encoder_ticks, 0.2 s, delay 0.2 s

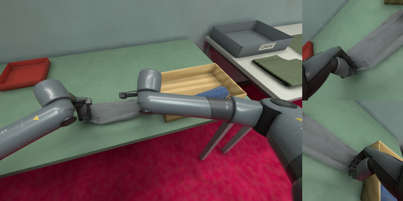R joints 60 36 -70 112 44 -85 77, 514 31 35, -21 -3 -98, 97 14 -21, 0, tips 17 39 122, 24 53 124, 6 52 123, -13 49 121. L joints 7 71 -24 134 44 -79 61, 469 274 35, -21 -4 -98, -97 -15 21, 0, tips 16 -39 124, 24 -52 125, 6 -52 125, -13 -47 121. Torso joints 583. Base. Head 0 49. Camera 129 1 535, 66 0 -75, 0 -100 0
2727,2460,1253,3319,2545,1081,2921,0,17,39,122,24,53,124,6,52,123,-13,49,121,2133,2854,1779,3569,2548,1148,2743,0,16,-39,124,24,-52,125,6,-52,125,-13,-47,121,583,0,0,2048,2049,2602

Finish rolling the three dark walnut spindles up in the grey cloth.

2699,2485,1216,3371,2426,1118,2950,0,18,48,119,23,47,121,6,51,122,-13,49,121,2058,2857,1775,3609,2405,1198,2808,0,18,-54,120,23,-42,121,6,-48,123,-13,-47,121,583,0,0,2048,2050,2601
